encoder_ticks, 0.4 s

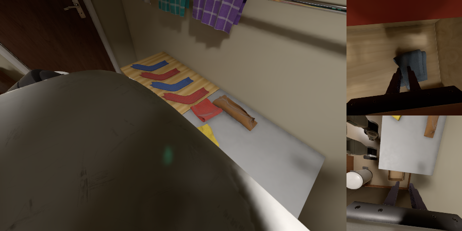R joints 107 59 -89 108 98 -98 -40, 452 -284 1032, 14 0 -99, 99 -1 14, 34. L joints 21 61 -90 54 136 -24 -47, 235 514 480, 7 -18 -98, -3 -98 18, 21. Torso joints 340. Base. Head 50 55. Camera 116 55 1298, 37 44 -82, 77 -64 0
3271,2722,1041,3281,3161,937,1597,34,2288,2745,1023,2663,3601,1771,1514,21,340,0,0,2048,2616,2675

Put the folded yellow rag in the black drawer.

3271,2722,1041,3280,3161,937,1597,34,2332,2756,957,2684,3535,1811,1608,46,340,0,0,2048,2615,2674
